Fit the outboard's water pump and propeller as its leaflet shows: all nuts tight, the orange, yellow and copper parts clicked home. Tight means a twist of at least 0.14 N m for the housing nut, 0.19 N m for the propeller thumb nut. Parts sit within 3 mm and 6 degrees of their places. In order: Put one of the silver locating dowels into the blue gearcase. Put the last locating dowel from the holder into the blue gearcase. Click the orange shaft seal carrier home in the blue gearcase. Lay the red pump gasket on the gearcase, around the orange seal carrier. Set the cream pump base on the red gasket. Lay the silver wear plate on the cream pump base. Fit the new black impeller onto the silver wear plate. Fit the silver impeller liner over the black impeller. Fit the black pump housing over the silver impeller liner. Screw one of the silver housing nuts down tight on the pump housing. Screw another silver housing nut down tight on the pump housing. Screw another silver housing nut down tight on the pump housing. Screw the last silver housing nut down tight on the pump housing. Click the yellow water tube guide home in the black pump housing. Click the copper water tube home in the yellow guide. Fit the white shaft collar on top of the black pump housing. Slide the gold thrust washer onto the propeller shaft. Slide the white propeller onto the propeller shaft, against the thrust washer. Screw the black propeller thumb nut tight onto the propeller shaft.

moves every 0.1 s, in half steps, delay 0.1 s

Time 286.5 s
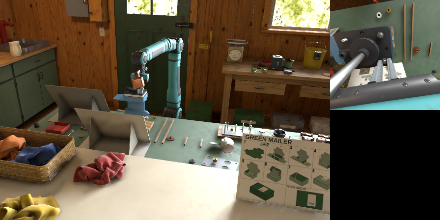C523 R465668702500600500597499476014

hold
R503498503500504500500
hold
hold
R503496503500482500500
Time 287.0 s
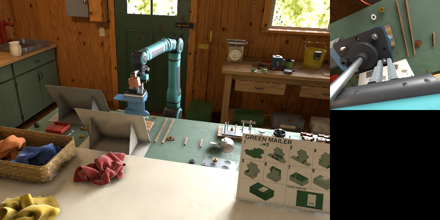C523 R465668702500600500594499467014

R504496502500462500510
R505496502499426502503
R505496502499396502500
R505498502500376500500
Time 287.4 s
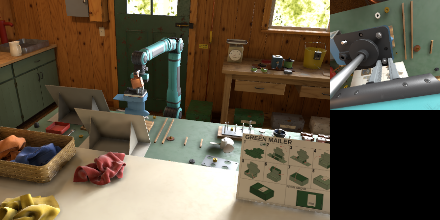C523 R466668702500600500600500498017

R505498502500372500500
R505498504500372500500
R506498507500372500500
R504498506500372500500
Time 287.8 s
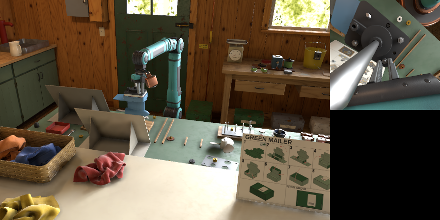C523 R467668703500600499569500573017

R502498505500376500500
R502498505502396501500
R500498504502426501500
R501498503500472500500
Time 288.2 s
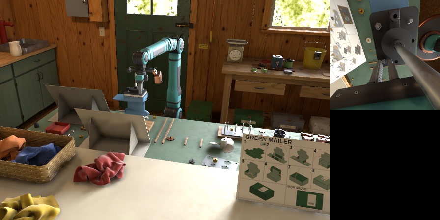C523 R467668704500600500501500600017

R500498500500518500490
R500498500500568500500
R501498498500604500500
R499498497500624500500
